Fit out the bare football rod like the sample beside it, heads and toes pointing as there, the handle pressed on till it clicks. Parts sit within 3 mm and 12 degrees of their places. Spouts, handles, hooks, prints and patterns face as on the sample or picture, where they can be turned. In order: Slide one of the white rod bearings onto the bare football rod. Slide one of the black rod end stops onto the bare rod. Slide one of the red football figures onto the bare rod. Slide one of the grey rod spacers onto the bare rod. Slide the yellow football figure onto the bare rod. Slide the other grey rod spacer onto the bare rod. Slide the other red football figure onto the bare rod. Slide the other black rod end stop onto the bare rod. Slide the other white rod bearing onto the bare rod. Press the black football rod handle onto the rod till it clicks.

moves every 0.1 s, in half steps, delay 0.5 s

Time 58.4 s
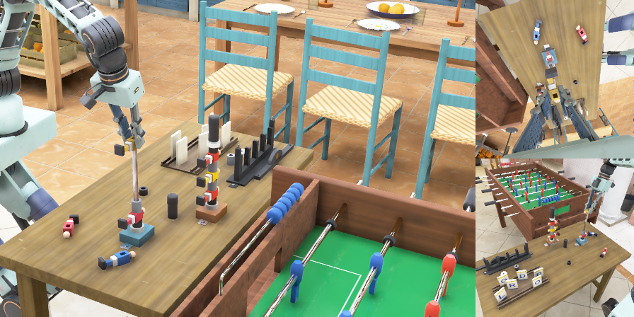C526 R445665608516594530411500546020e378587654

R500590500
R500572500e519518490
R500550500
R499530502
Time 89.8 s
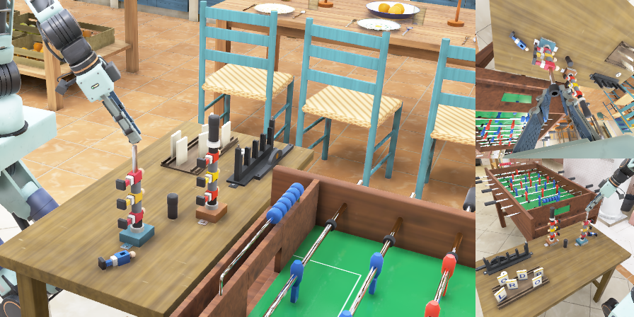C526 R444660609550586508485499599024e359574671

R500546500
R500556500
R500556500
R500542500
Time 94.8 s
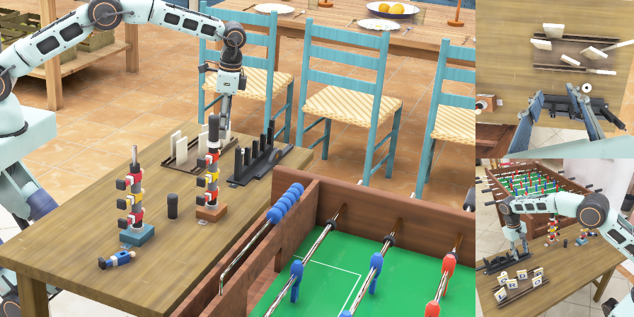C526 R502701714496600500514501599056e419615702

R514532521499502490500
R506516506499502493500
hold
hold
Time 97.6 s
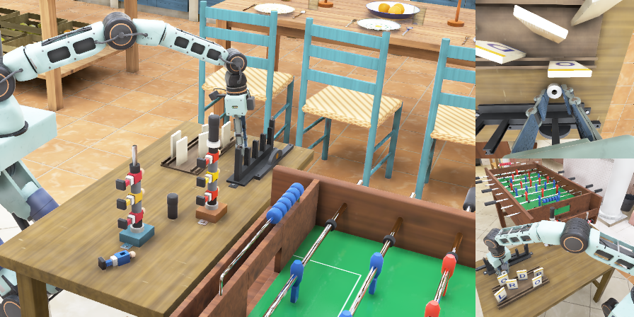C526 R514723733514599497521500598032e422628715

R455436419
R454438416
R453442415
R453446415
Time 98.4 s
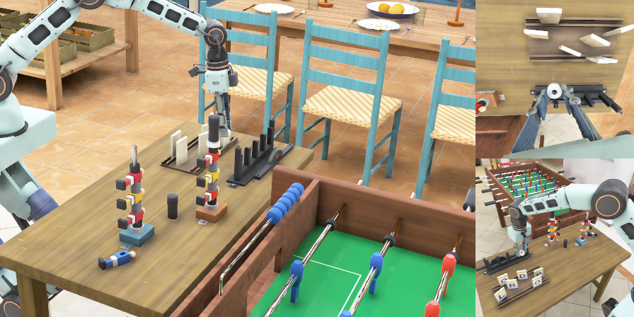C526 R497694703515599497521500598032e404596698

R452454413
R451456410
R451458410
R451458410
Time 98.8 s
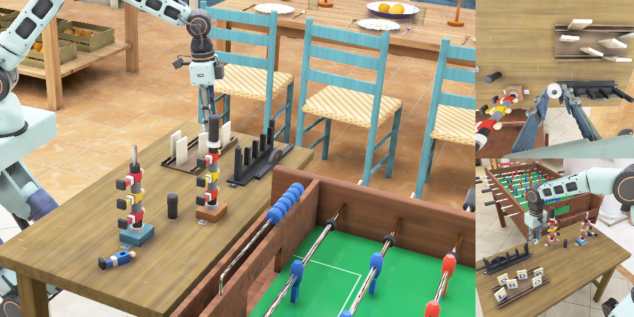C526 R487683684514599498520499598032e393587690

R451460410
R452462408
R452464408
R450466407
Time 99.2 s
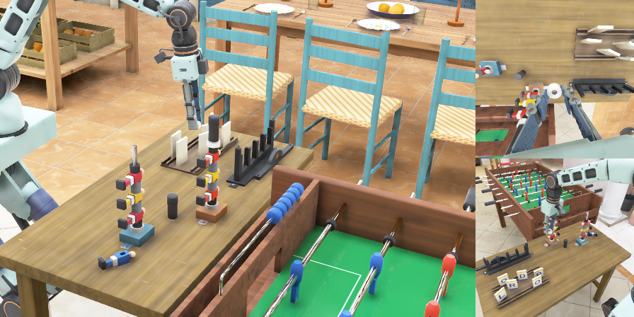C526 R476673664514599498520500598032e383581684

R448468406
R447472405
R449476404
R452484408
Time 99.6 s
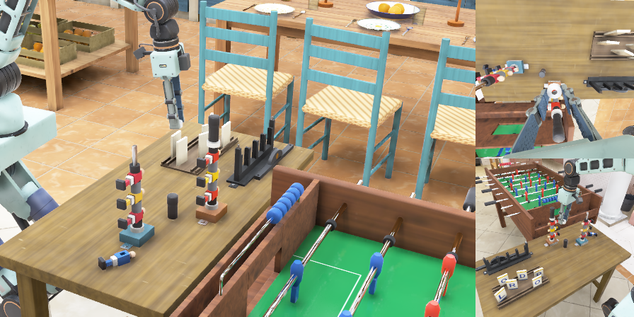C526 R466666646514599497520500598032e378578680

R456494417
R466504441
R481508464
R492506485
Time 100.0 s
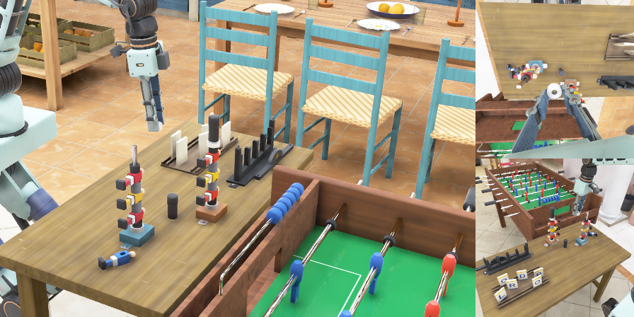C526 R453658623513599497521500598032e372577674

hold
hold
hold
hold
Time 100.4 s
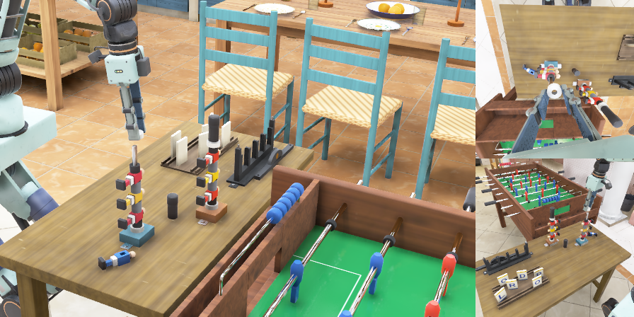C526 R446658609513599497521500598032e372578670

R499506502
R499512502
R502516501
R502518501
R500518500
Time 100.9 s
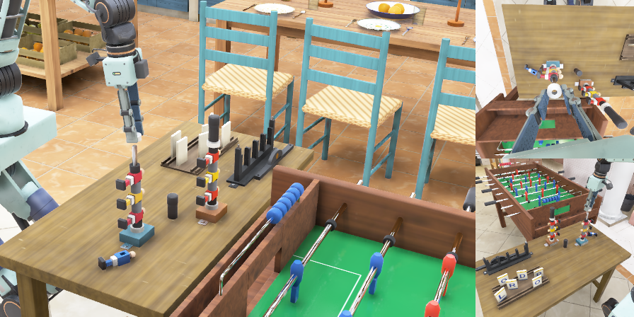C526 R446659609513599497521500598032e372578670

R500518500
R500524500
R500530500
R500540500
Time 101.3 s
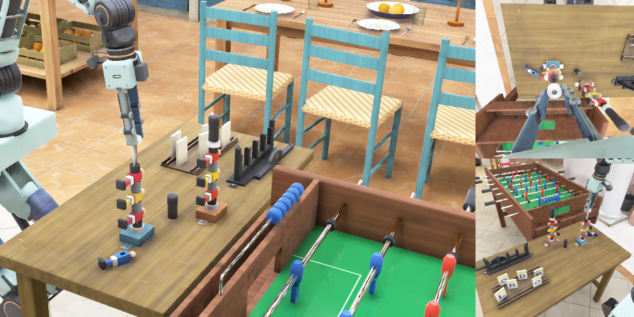C526 R446661609513599497521500598032e372578669

R500546500
R499538502
R500522500
hold
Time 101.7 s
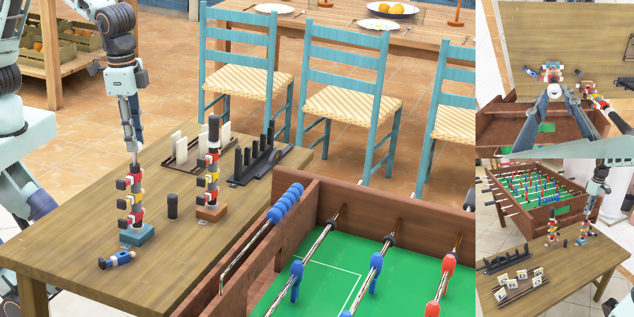C526 R446666609513599497521500598032e373579669

R500502500
hold
hold
R500500500500500500516
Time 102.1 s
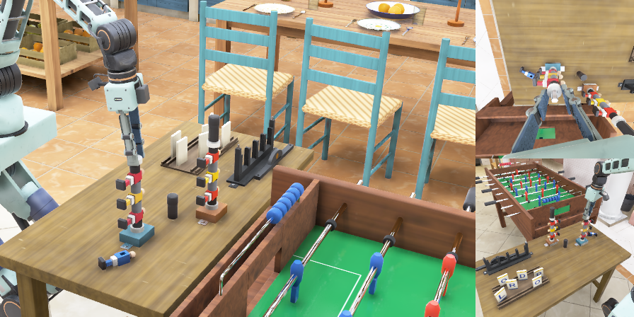C526 R446674609513599497521500598032e374580668

hold
hold
hold
hold
hold
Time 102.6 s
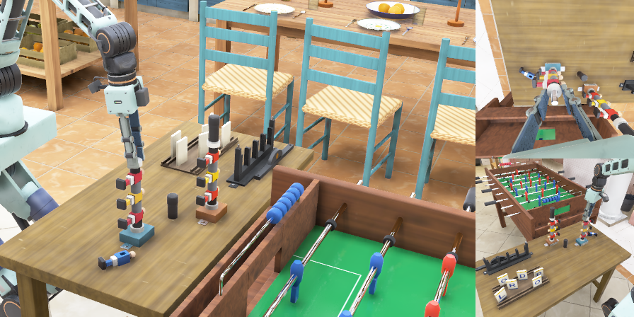C526 R446675609513599497521500598032e374580668

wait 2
R490494501
R478486504
R459472508
R447466514500500500504
R450474530499500497500
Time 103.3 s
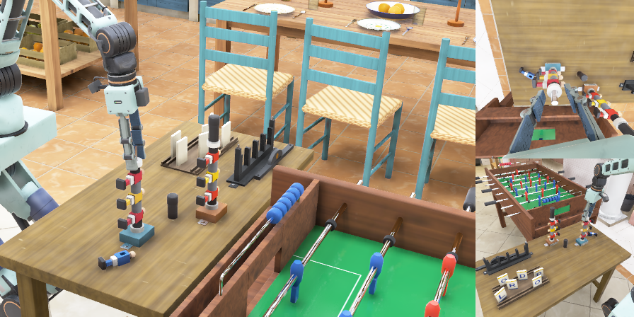C526 R446675609513599497521500598049e374580668

R463492548500500496500
R490520565499500493500
R515544574499500493500
R536558567499500493500
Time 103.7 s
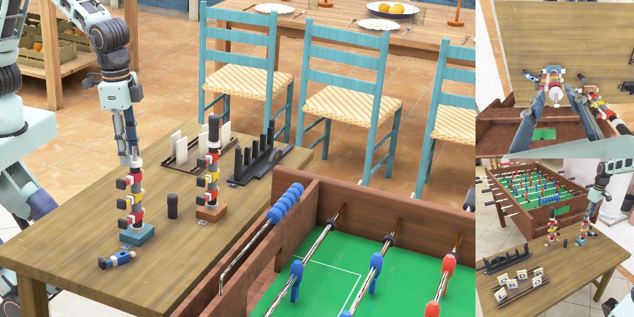C526 R441672610513599497521500598049e370577670

R550564554499498490500
R560568544499498490500
R566568533499500490500
R569570524499500490500
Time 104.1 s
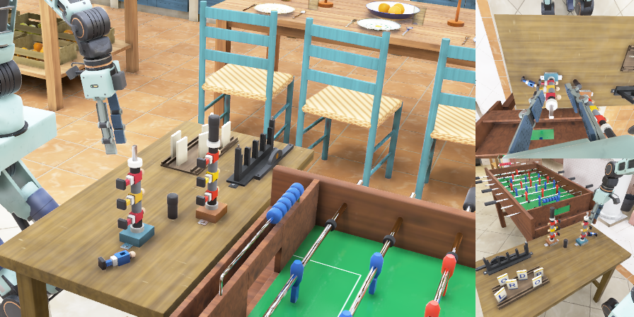C526 R434672622518598496521500598053e359572679

R569572515499500490500
R564568507499500490500
R554560502499500490500
R535544498
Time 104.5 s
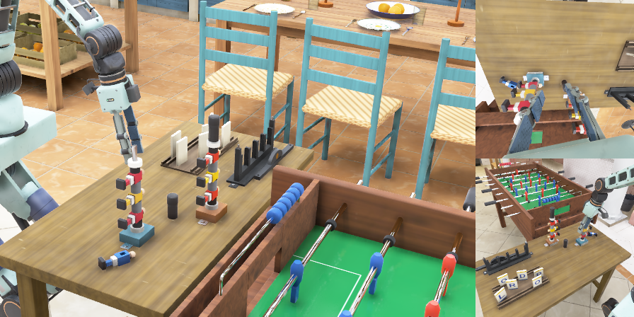C526 R445686633525597495520500598053e366574678

R518530496498500495500
R507514499
R501504498
hold
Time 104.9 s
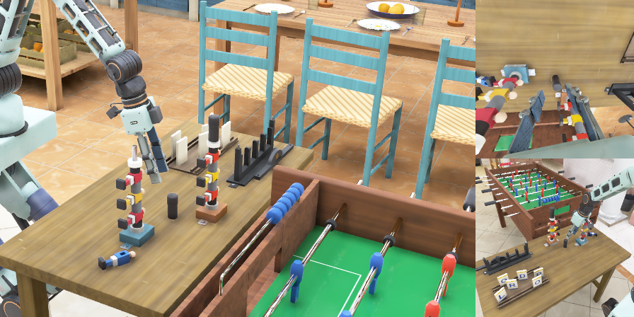C526 R460701637531595494520500598053e379580673

hold
R503508499
R505520498
R508536498
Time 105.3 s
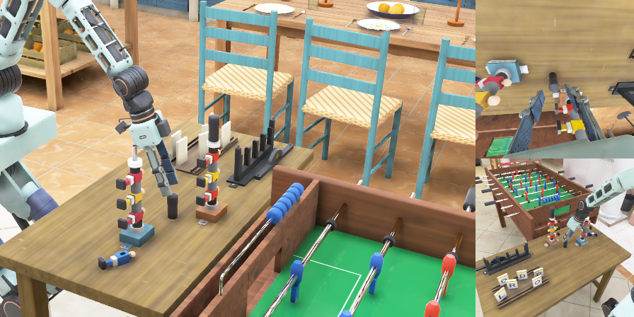C526 R463707636534594493520500598053e382582671

R508544498
R508538498
R505524498
R502512501
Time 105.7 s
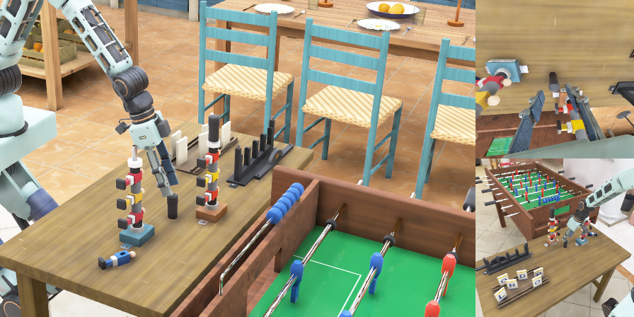C526 R464708636534594493520500598053e383583670

hold
R500500500
R500500500500500500460
R500500500500500500460
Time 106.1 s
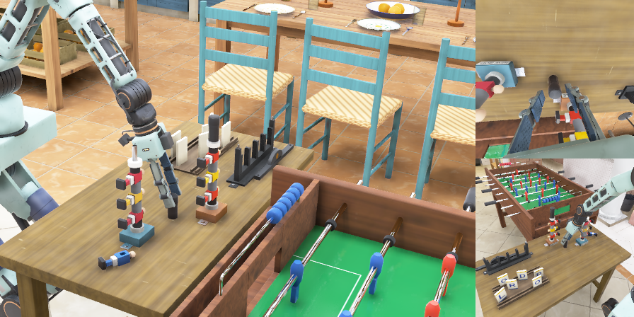C526 R465716635534594493520500598053e388587667

R500500500500500500460
R500500500500500500460
R500500500500500500466
hold
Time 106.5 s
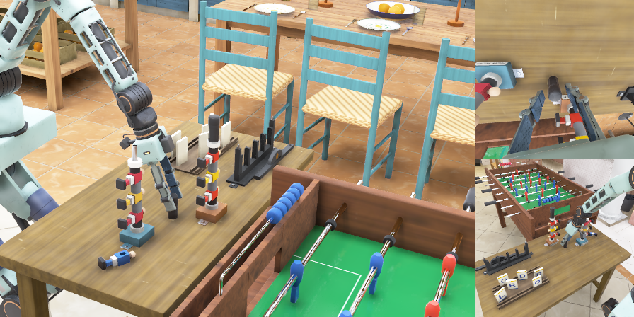C526 R466717635534594493520500598052e388587667

hold
hold
hold
hold
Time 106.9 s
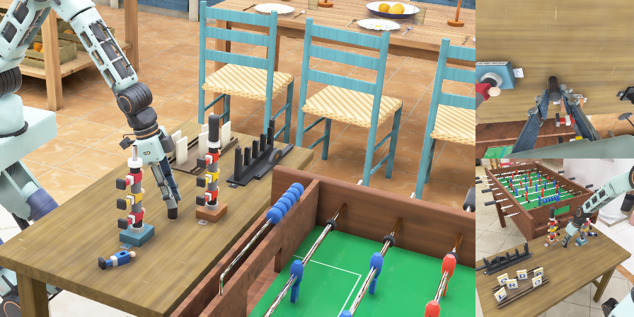C526 R466717636534594493520500598028e388587667

R498486499
R499470497
R496446495
R495428493
R491410488
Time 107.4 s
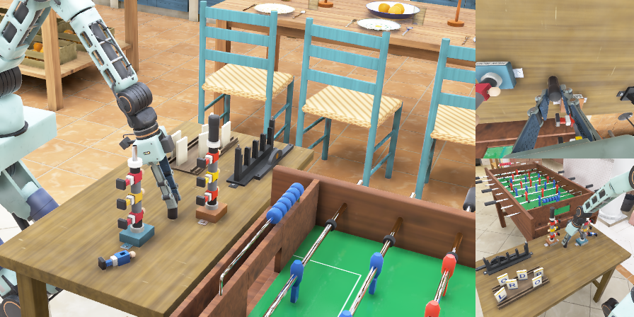C526 R466717636534594493520500598028e388587667

R487404482
R485400478
R483402477500500500500
R480402473
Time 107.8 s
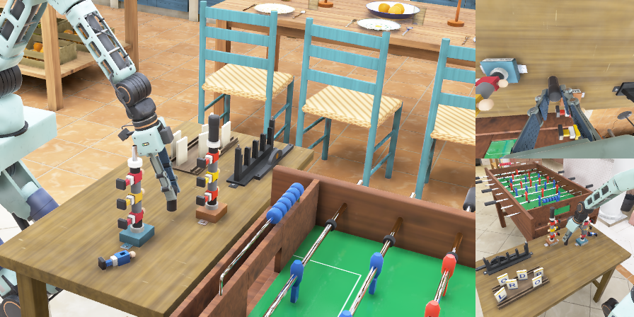C526 R465709635534594493520500598028e385585669

R477406472498500499500
R476406469
R473410465
R470414459
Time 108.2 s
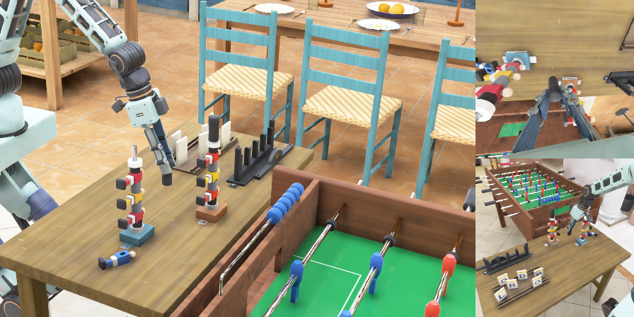C526 R462687631534594493520500598028e374578674

R466418454
R460438451
R460460449
R470484459
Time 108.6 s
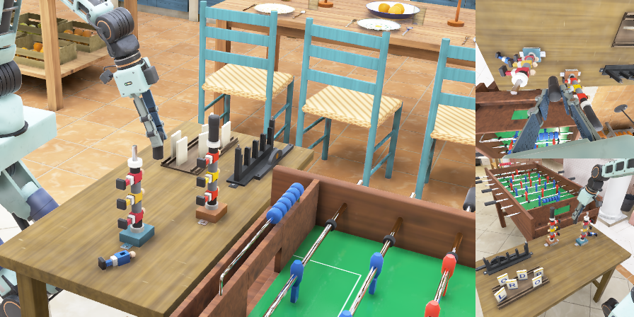C526 R456664623535593492520501598028e363574678

R480502473498500499500
R491508486498500499500
hold
hold
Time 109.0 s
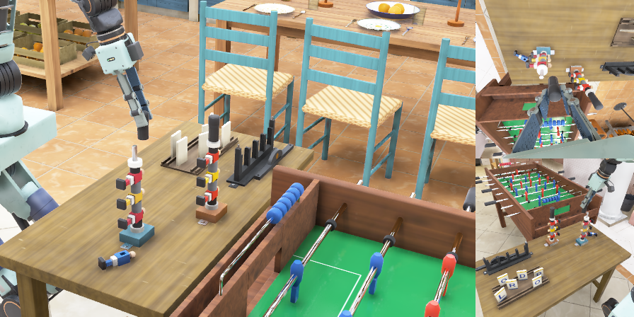C526 R447650613535593492520501598028e359573677

hold
hold
R501508503
R502514501
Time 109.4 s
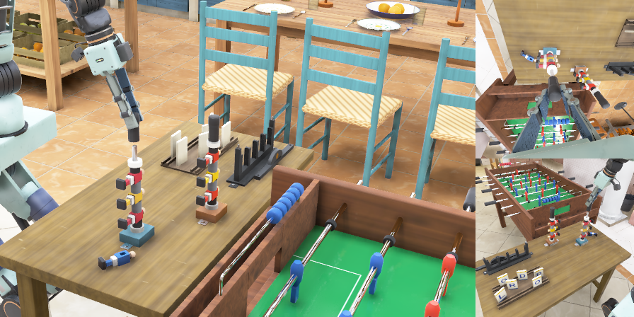C526 R445650609535593492520501598028e359573676

R502518501
R500520500
R500524500
R500526500
R500532500
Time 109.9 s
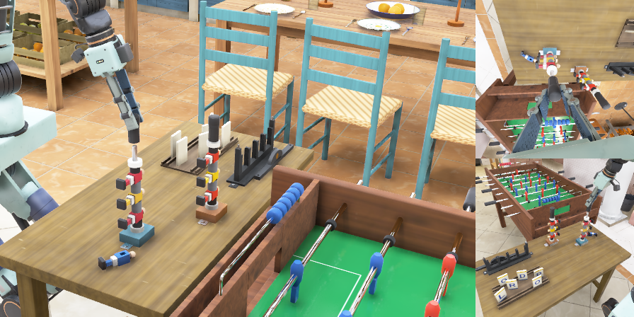C526 R445651609535593492520501598028e359573676

R500536500
R500534500
R500528500
R499526502
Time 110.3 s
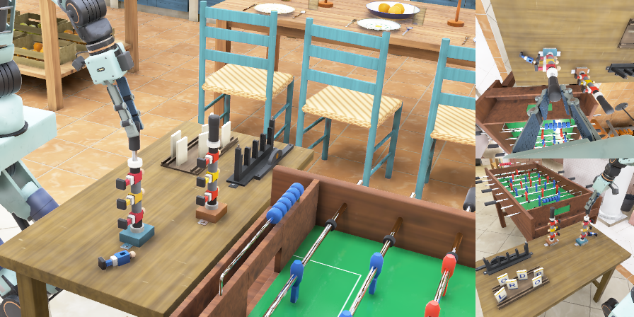C526 R445656609535593491520501598028e359573676

R501532503
R501536503
R501540503
R502542501
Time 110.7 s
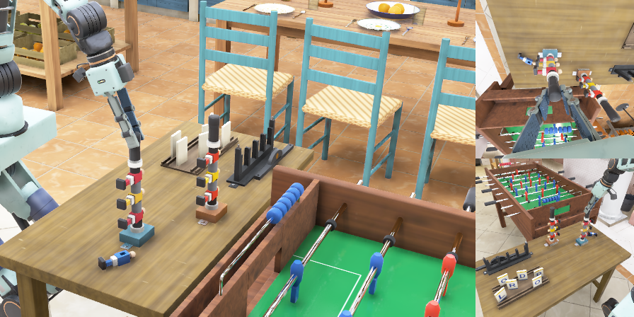C526 R445662609535593491520501598028e361573675

R502544501
hold
hold
R501530503
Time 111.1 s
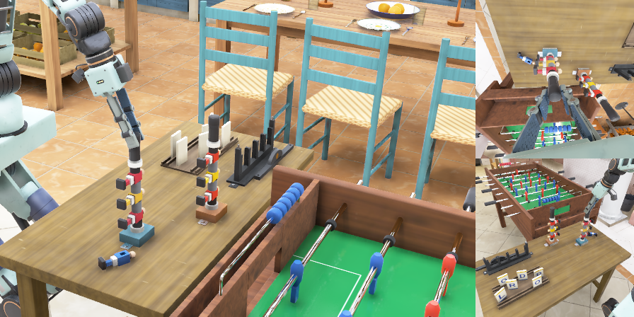C526 R445662609537593491520502598028e360573675

R501518503
R501506503
R499498502
R499496502
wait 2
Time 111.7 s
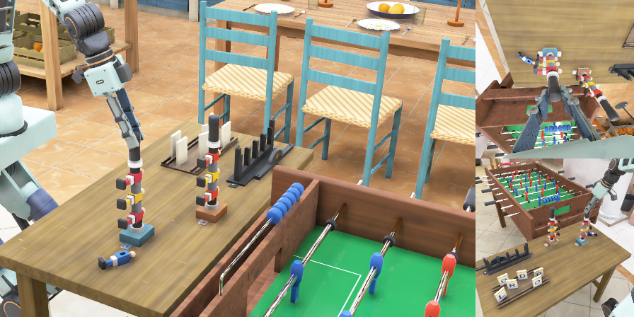C526 R445662609537593491520502598028e360573675

R499496502502500501518
hold
hold
hold
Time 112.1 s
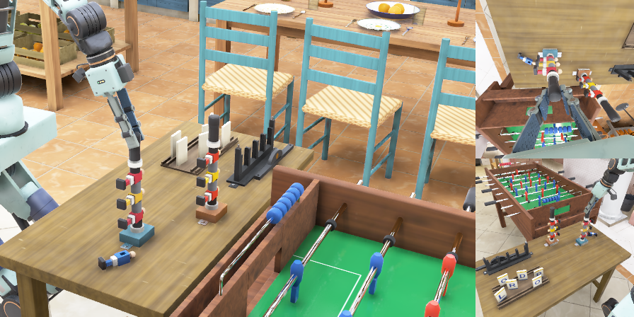C526 R445662609535593491520501598028e360574675

hold
hold
R497498501
R489490503
R474476506500500500540
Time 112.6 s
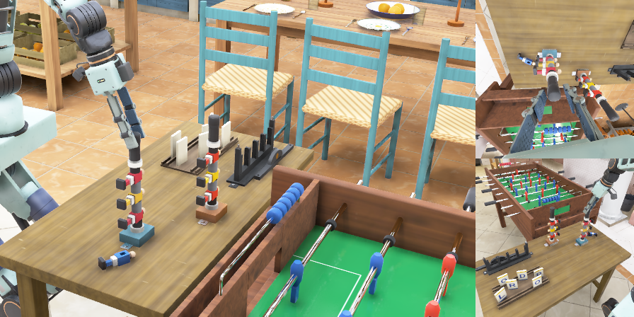C526 R445662609535593492520501598046e360573675

R455462512500500500540
R439452517500500500540
R430446521500500500533
R430446521
R434452521
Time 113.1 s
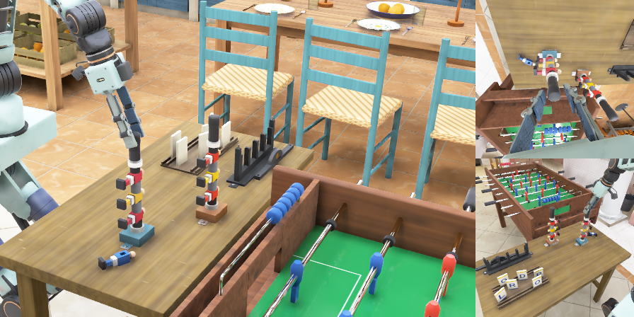C526 R444661610535593492520501598046e360573676

R448464517
R466476513
R481488506
R493496501
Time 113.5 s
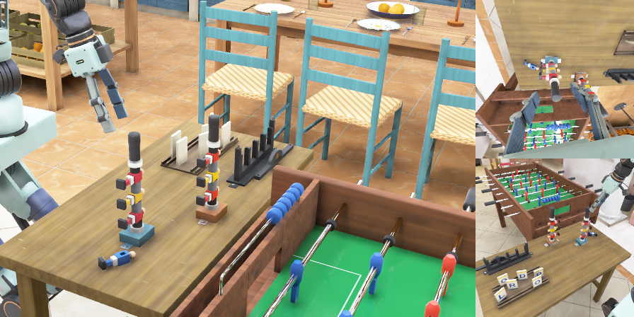C526 R430649614536593492520501598090e346570686

hold
hold
hold
hold
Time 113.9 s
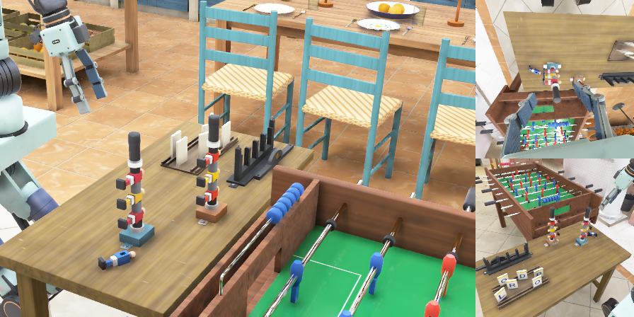C526 R419642617536593492520501598090e340570691

hold
hold
hold
hold
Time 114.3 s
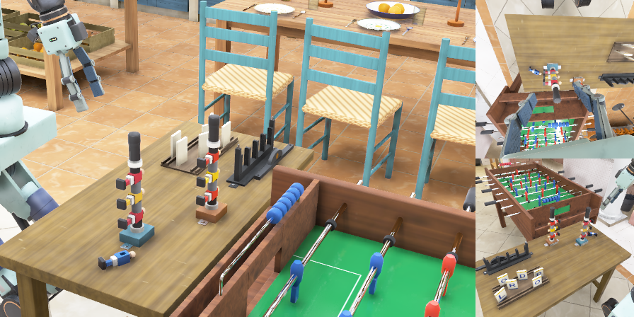C526 R419642617535593492520501598090e340570691

hold
hold
hold
hold
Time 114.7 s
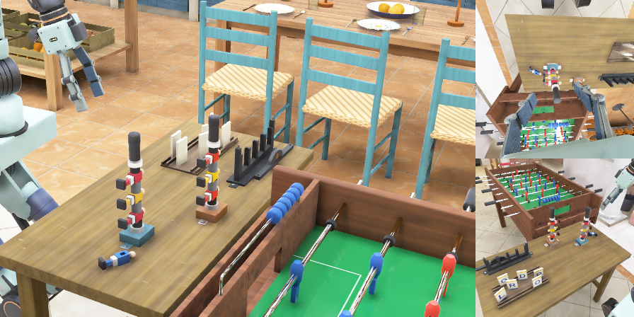C526 R419642617535593492520501598090e340570691

hold
hold
hold
hold
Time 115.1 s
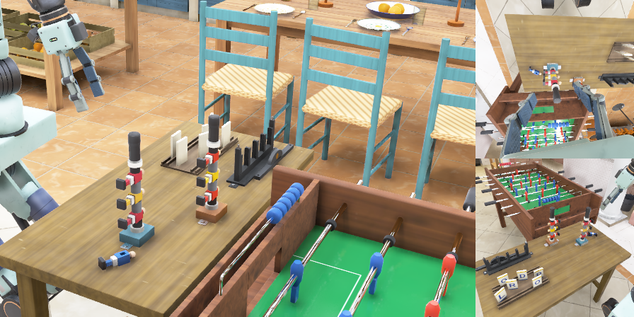C526 R419642617535593492520501598090e340570691

done
